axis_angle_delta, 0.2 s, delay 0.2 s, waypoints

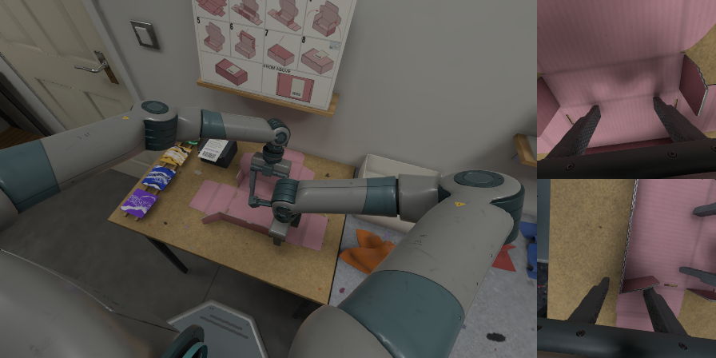R 480 -153 40, 7 3 -100, 100 1 7, 62. L 595 -57 18, -37 0 -93, 1 -100 0, 96. Base. Camera 163 -218 791, 54 19 -82, 34 -94 1

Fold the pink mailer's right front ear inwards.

right position: -0.7 4.9 0.0; rotation: 1.00 0.00 0.06 9.9; gripper: 0.9
left position: -0.4 0.0 -1.0; rotation: -0.10 0.93 -0.34 0.5
base: 0.0 0.0 0.0
